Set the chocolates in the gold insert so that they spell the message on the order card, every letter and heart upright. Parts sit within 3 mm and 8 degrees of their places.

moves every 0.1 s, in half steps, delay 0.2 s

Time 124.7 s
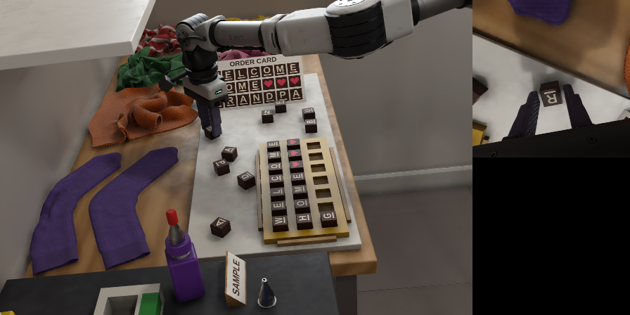C533 R468661534500600500442500582034e540590480

hold
hold
R500496498500498500500
R500490498
R508478487500488500500
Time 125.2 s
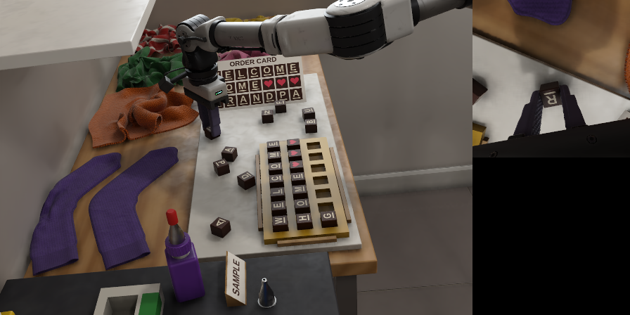C533 R468661534500600500442500582025e540590479

R521464471500472500500
R539458442500448500500
R558462413502422500500e552486398
R572476391502402500500
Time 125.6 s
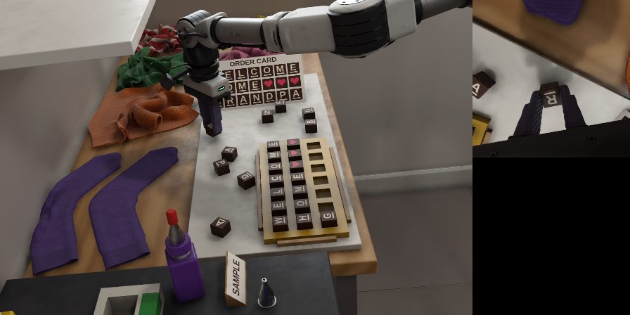C533 R472655528500600500428500569025e543587472

R580490380500392500500
R582496378500390498500
R585500377500388498500
R585500377500388498500
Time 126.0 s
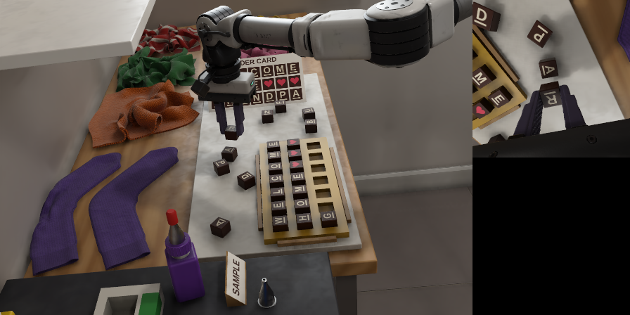C533 R485652508499600500401499515025e558585449

R585502377500388500500e609504420
R585502377500388500500
R584500379500388500500
R582502382500392498500
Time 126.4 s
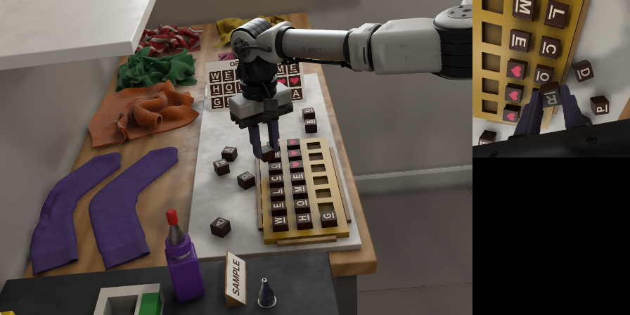C533 R501652483499600500419499442025e580585432

R574500391500400498500
R560508411500418498500
R541518438500442500500
R522526467500468500500
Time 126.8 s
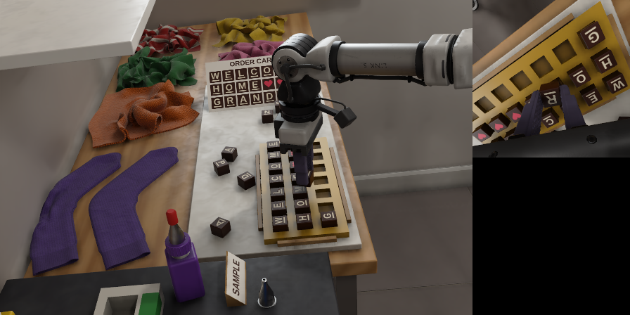C533 R516652460500600500478500402025e601585423

R508524487
R503516496
hold
hold
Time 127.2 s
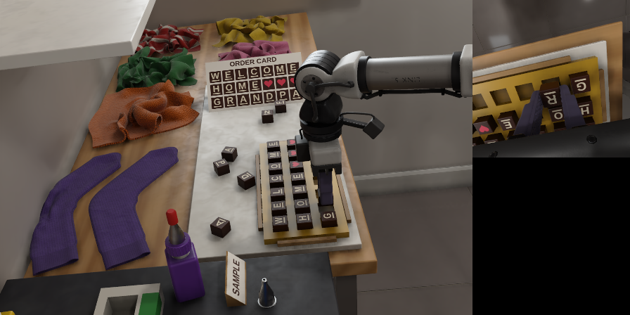C533 R521657454500600500498500400025e605587422

hold
R498506500
R498514500
R500518500
R500516500
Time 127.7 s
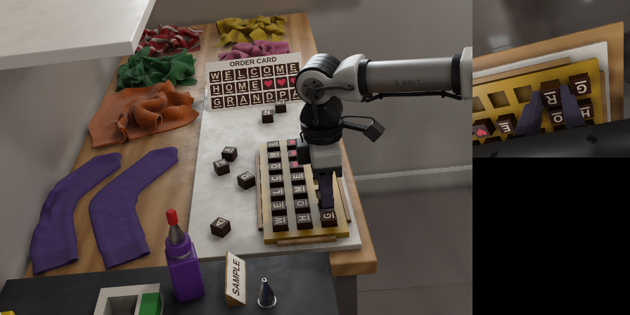C533 R520658453500600500498500400025e605588422

R500512500
R500506500500500500506
hold
hold
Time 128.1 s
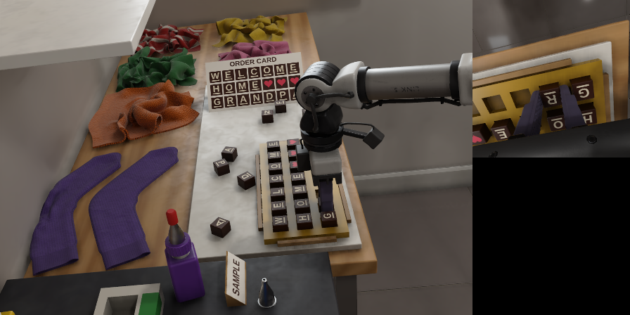C533 R520661453500600500498500400025e605589423

hold
hold
hold
hold
R500492500
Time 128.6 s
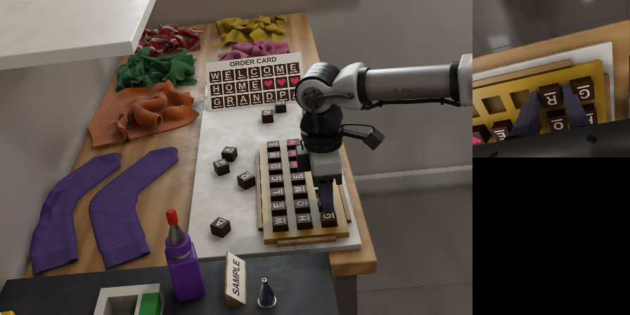C533 R520661453500600500498500400031e605589423

R498484500
R496474499500502500500e498494500
R490468500500504500503
R468472496500512500500
R441482492500522500500
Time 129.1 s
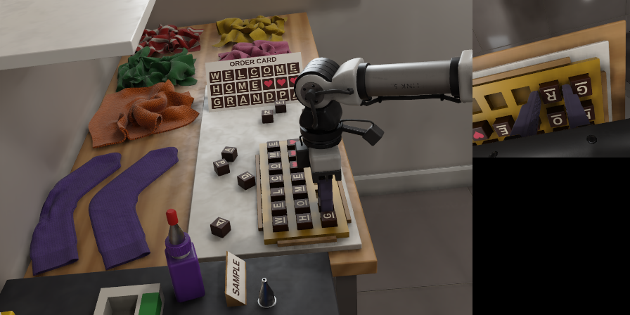C533 R520657453500600500497500400031e605587422

R409494488500534500500
R387500486500542500500
R375500484498546500500
R375502484498546500500
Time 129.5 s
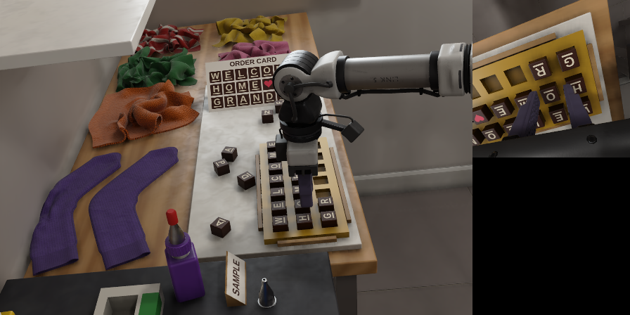C533 R503654452500600501476501403034e590586427

R381504483498544502500
R393510485500540502500
R421514488500530502500
R448514493498520500500
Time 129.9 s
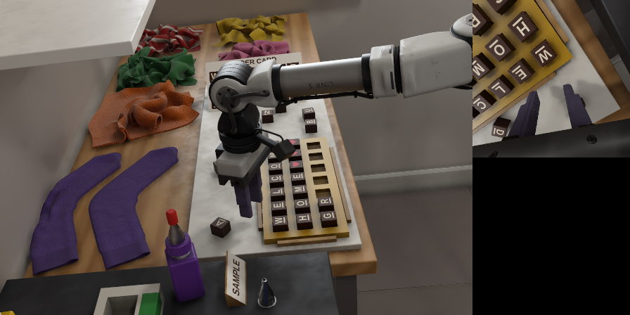C533 R480655449500600501448501415034e569587439

R476510496
hold
R500502498500500502500
hold
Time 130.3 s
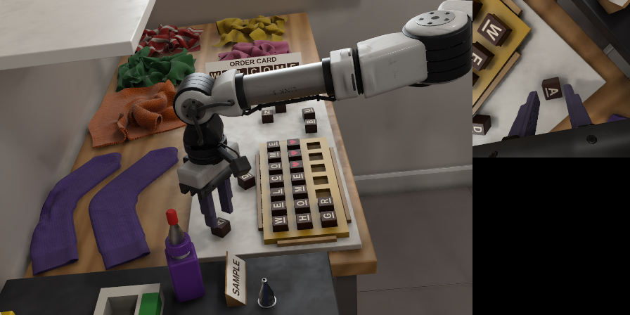C533 R473657449501600500440501420034e563588445

hold
R500512500
R500524500
R500528500
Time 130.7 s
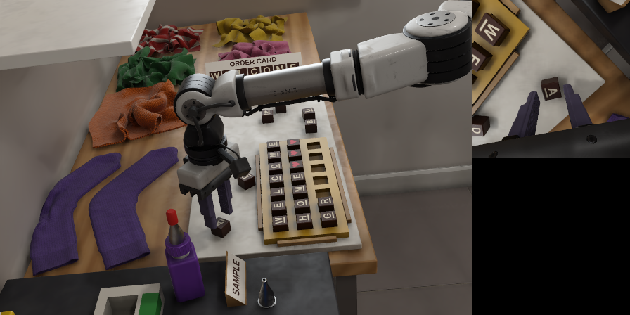C533 R473657448500600500440500420034e563589444

R500520500500500500488
hold
hold
hold
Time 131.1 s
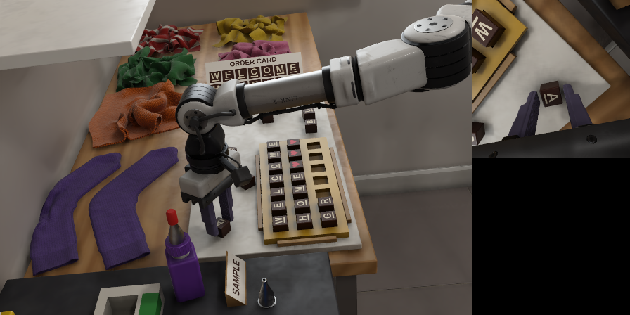C533 R473661448500600500440500420034e563591445

hold
R500494500500502500500
R504484503500504500500
R523470508500514500500
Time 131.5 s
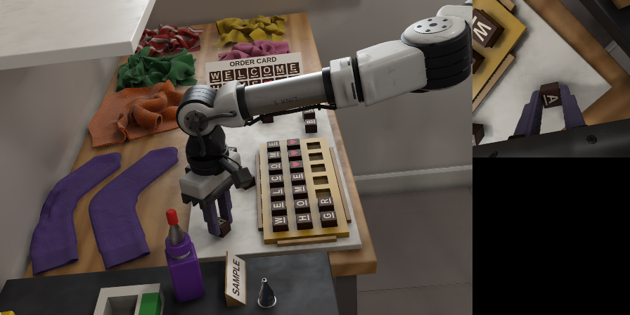C533 R473661448500600500440500420025e563591445

R548460517500526500500
R583460527500546500500
R611468540502562498500e595488435
R630482545502574498500e609492436
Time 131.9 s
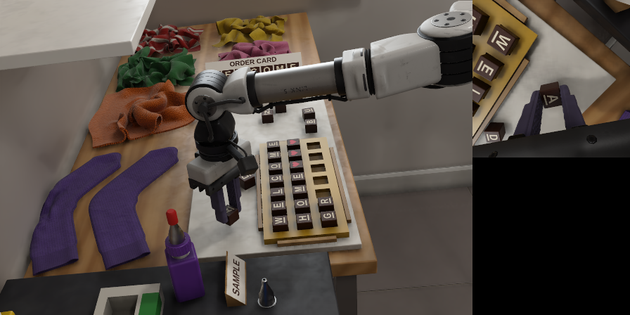C533 R485654452499600499423499436025e571586437

R634494548502578498500
R630502545500574498500
R616504543500566498500
R588512532502550498500
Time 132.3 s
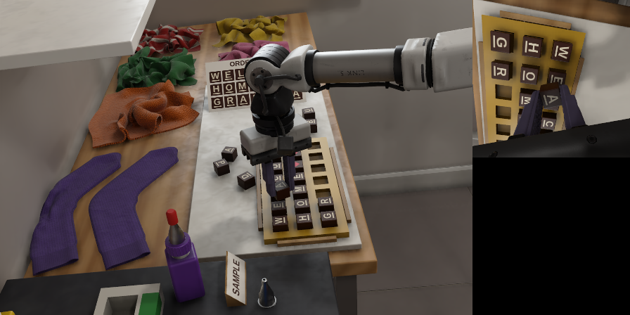C533 R511652461499600499402499482025e592584426

R555522520502532498500
R527526509500516498500
R510522504500506498500
hold
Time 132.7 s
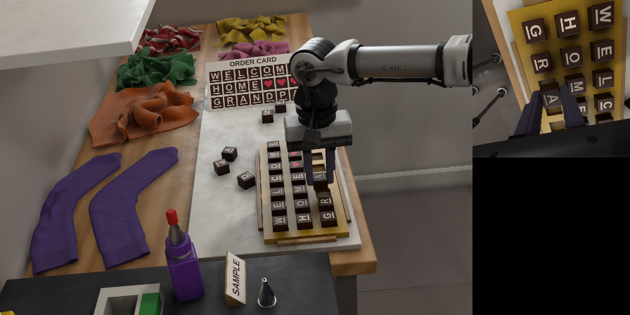C533 R521656464500600500400500501025e601585423

hold
hold
R500508500
R500514500
R500518500
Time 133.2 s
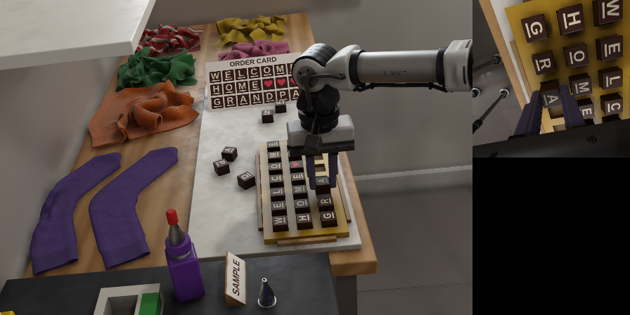C533 R521657464500600500400500502025e601586423

R500514500
R500510500
R500504500500500500506
hold
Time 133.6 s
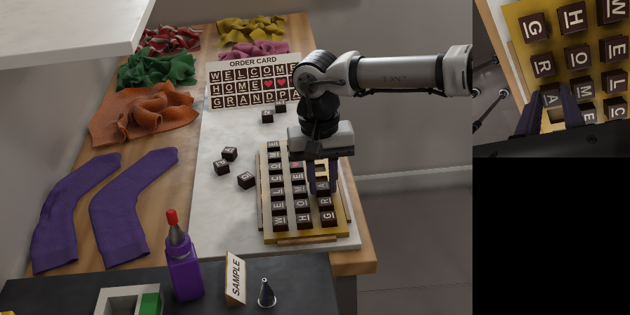C533 R521660464500600500400500502025e601587423

hold
R500500500
hold
hold
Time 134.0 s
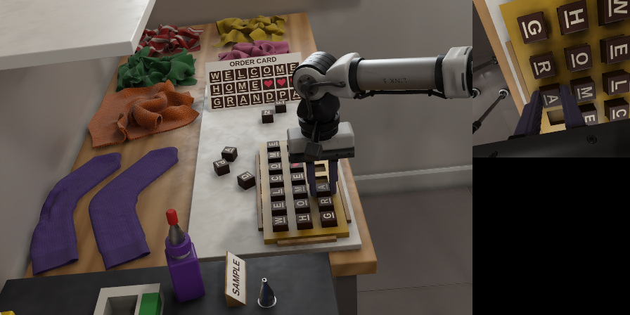C533 R521661464500600500400500502031e601587423

hold
R500494500
R500484502
R499472504500502500500
R496468511500506500503
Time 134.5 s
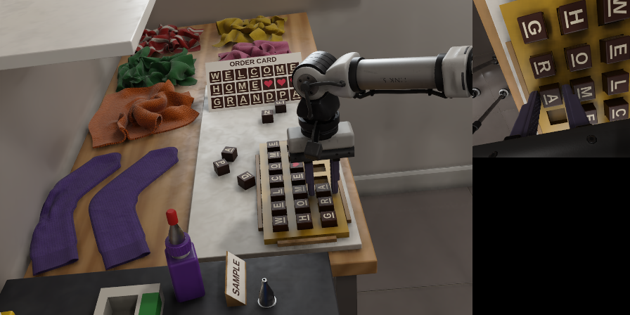C533 R521659464500600500400500502031e601587423

R490474535500520500500e479494506
R483484564500538500500
R473494599500556500500
R466500622500570500500
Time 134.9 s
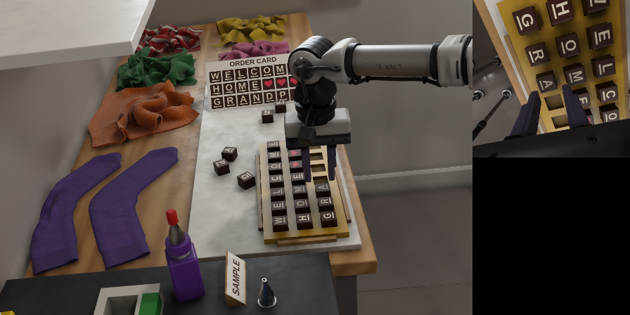C533 R518654473500600500402500520034e597585425

R464500636500578500500
R464500638500580500500
R463500640500580500500e395508567
R461500639500580500500
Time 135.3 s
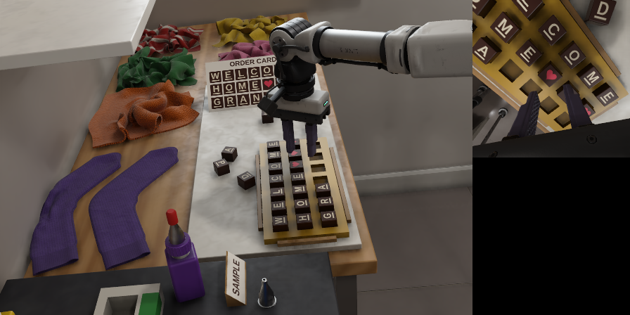C533 R512654500500600500426500567034e577584434

R461500639502580500500
R462500635502580500500
R465504628500576500500
R470508615500566500500
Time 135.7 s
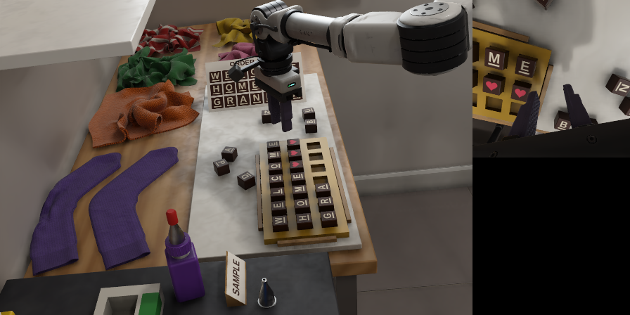C533 R504654528501600500473500596034e557585450

R477514585500550500500
R486516554502532502500
R494510523
R497504508500504502500
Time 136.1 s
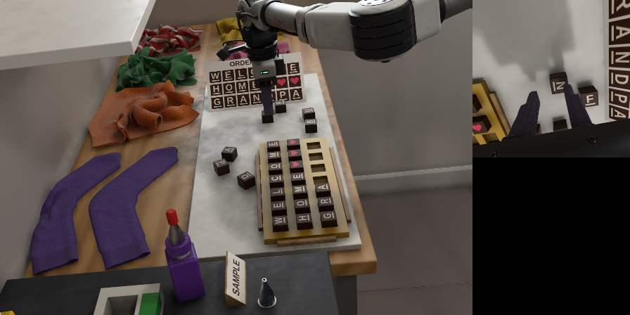C533 R501657544500600500505500600034e546586465

R498500500500500500500
hold
hold
hold
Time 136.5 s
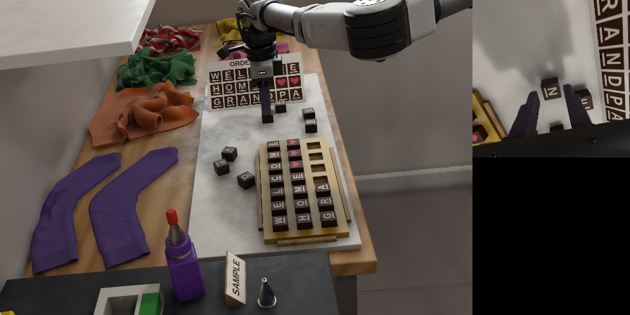C533 R500657544500600500505500600034e546586466

R500512500
R502522500
R502526500
R500520500500500500489
hold
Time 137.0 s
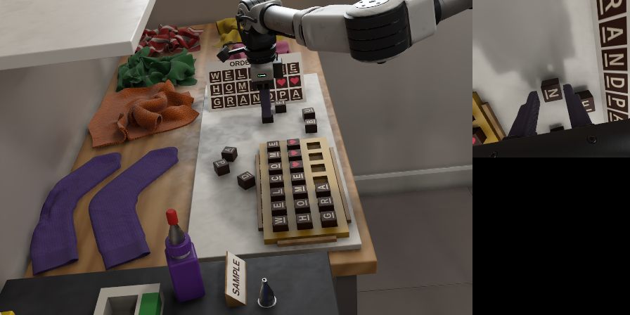C533 R501660544500600500505500600034e546588466

R500504500
hold
hold
hold
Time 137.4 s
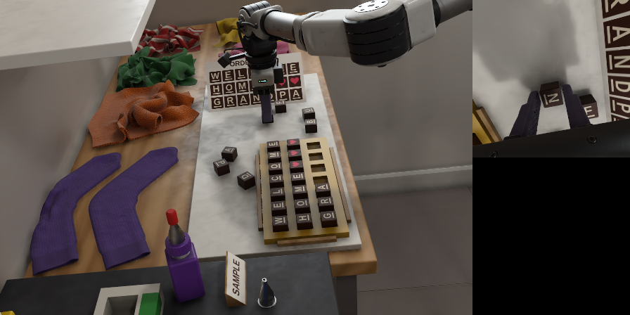C533 R500662544500600500505500600025e546589466

R500498500e500506500
R500492500
R501484494500496500500
R506470477500484500500
R515460452500468500500
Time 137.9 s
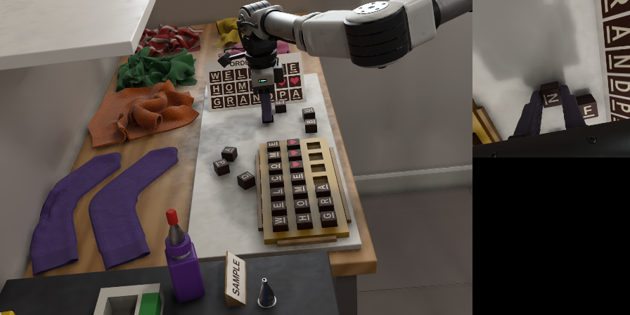C533 R501661544500600500505500600025e546589466

R527460417500446500500
R536470388500426500500
R541484369500412500500
R542492363500408500500e598502403
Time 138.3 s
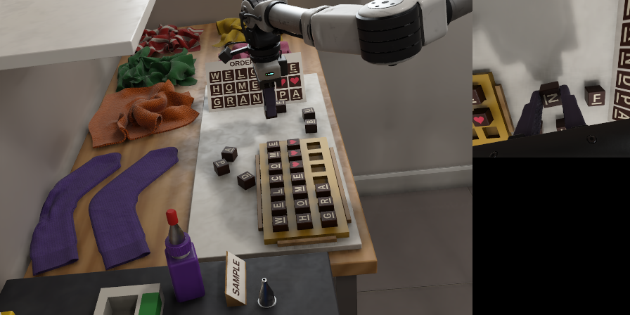C533 R504654532500600500478500597025e555585453

R543498361500408498500e605502411
R542500363500408498500e609502422
R542502363500408500500
R541504369500412500500
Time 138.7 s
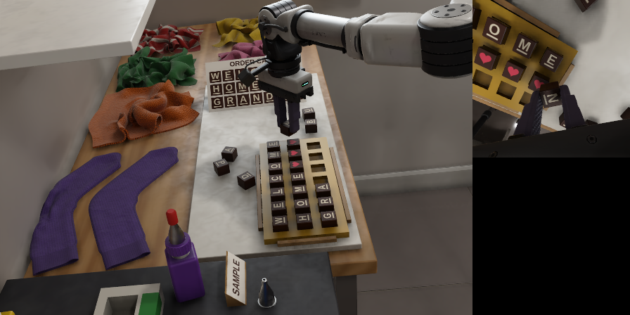C533 R513652501500600500419500559025e575584435

R538514389500424498500
R527522413500442498500
R517526448498464500500
R506520475498484500500
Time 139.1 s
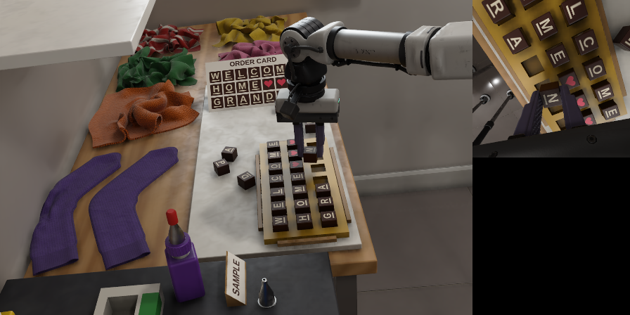C533 R520654478500600501400500509025e594585425

R503510494
R500504498
R500500500500500500500
R500500500
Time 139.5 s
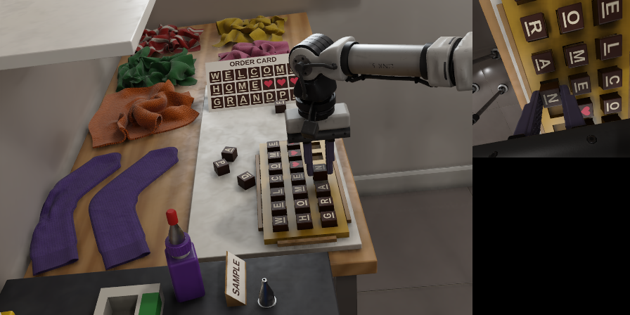C533 R521657475500600500400500502025e596586425

hold
R500504500
R500510500
R500514500
R500516502
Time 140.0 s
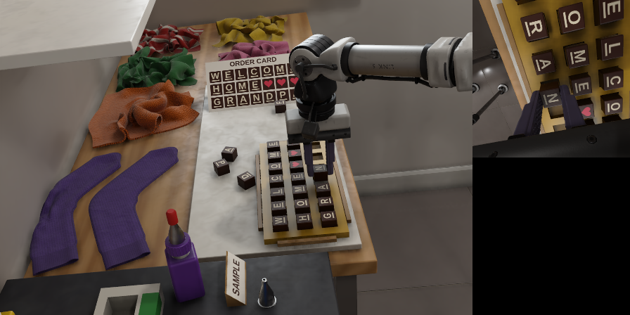C533 R521658474500600500400500502025e596587425

R500512500
R500508500
R500502500500500500506
hold
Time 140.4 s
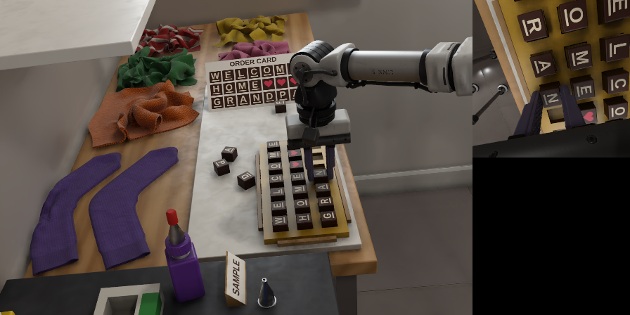C533 R521660474500600500400500502025e596588425

R500500500
hold
R500496500
R500490500
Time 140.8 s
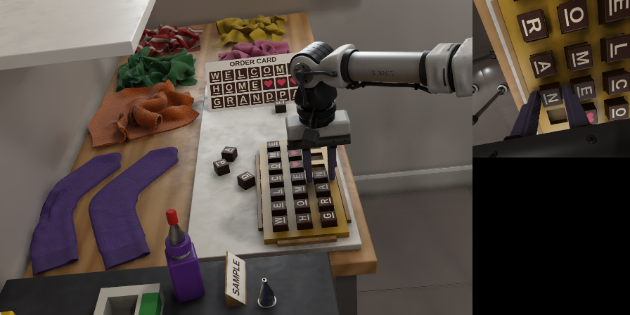C533 R521661475500600500400500502031e596588425

R498480500
R498470500500502500500
R485468503500512500503
R464478508500528500500e468492511
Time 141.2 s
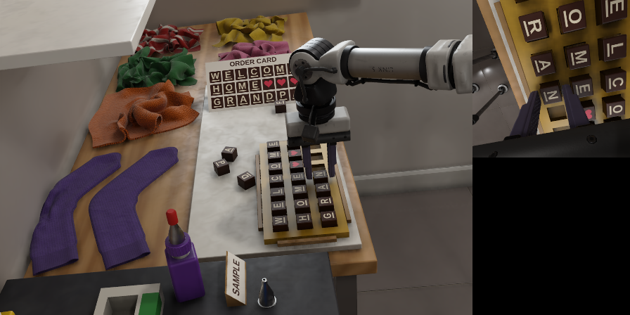C533 R521657475500600500400500502031e596586425

R431490512500552500500e439502524
R398498517500578500500e412504539
R378502521500594500500e398502551
R376508525498596500500e398506559
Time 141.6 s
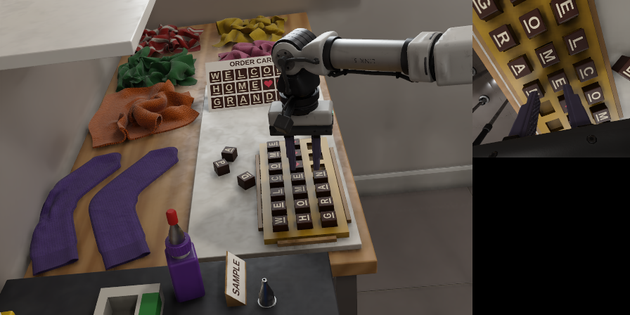C533 R509654477500600500406500535034e585585429

R395512520498582502500
R426514516500558502500
R458514507500532502500
R483508503500514502500
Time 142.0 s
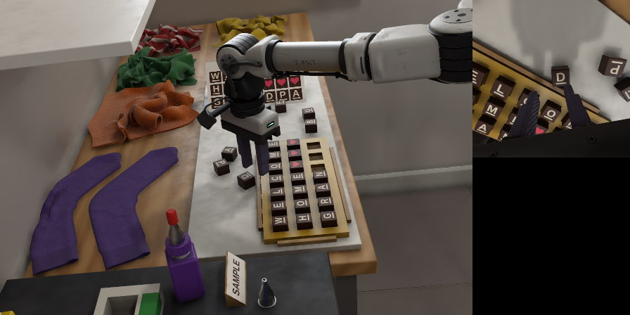C533 R488656482501600500439500579034e568586440

R496502499
R500500498500500500500
hold
hold
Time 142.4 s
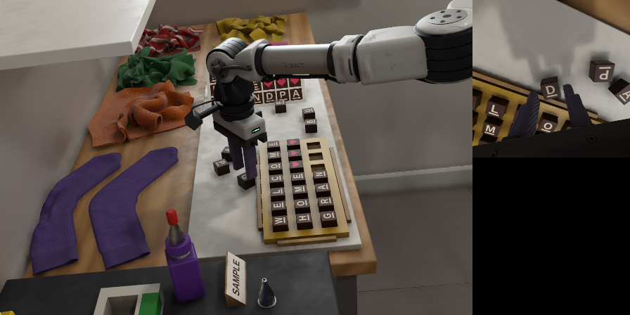C533 R486657482500600500444500583034e566587441

R500512500
R500524500
R500528500
R500520500500500500488
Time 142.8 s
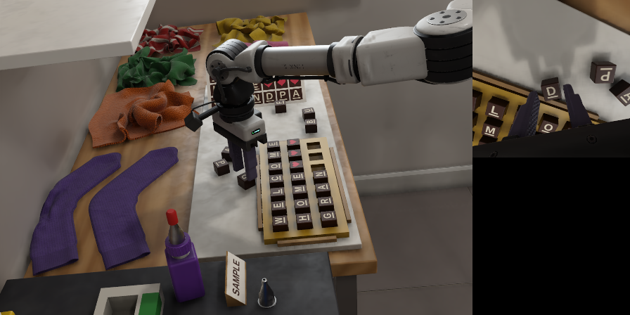C533 R486659482500600500444500583034e566588442

R500510500
hold
hold
hold
